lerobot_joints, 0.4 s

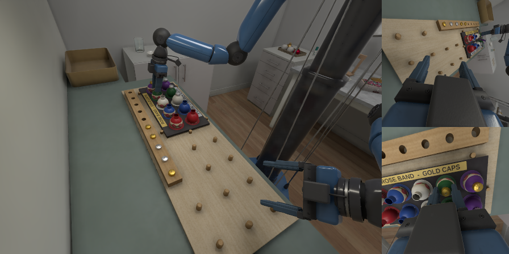R joints 44 13 90 5 -95 -29, 430 -529 85, 17 -4 -98, -24 -97 0, 31. L joints 10 14 87 55 -97 -36, 545 110 166, 12 -81 -58, -64 -51 57, 75. Torso joints 808. Base. Camera 836 129 511, -53 -53 -66, -74 67 7
{"right_j1.pos": 44.2, "right_j2.pos": 13.1, "right_j3.pos": 90.4, "right_j4.pos": 5.1, "right_j5.pos": -94.7, "right_j6.pos": -29.4, "right_grip.pos": 33, "left_j1.pos": 9.6, "left_j2.pos": 14.3, "left_j3.pos": 87.1, "left_j4.pos": 55.2, "left_j5.pos": -97.3, "left_j6.pos": -36.5, "left_grip.pos": 80, "t1.pos": 808.0, "forward.pos": 0.0, "left.pos": 0.0, "turn_left.pos": 0.0}

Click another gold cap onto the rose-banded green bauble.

{"right_j1.pos": 43.8, "right_j2.pos": 14.2, "right_j3.pos": 90.3, "right_j4.pos": 5.0, "right_j5.pos": -95.6, "right_j6.pos": -28.9, "right_grip.pos": 33, "left_j1.pos": 9.6, "left_j2.pos": 14.3, "left_j3.pos": 87.1, "left_j4.pos": 55.2, "left_j5.pos": -97.2, "left_j6.pos": -36.5, "left_grip.pos": 80, "t1.pos": 808.0, "forward.pos": 0.0, "left.pos": -0.2, "turn_left.pos": 0.0}
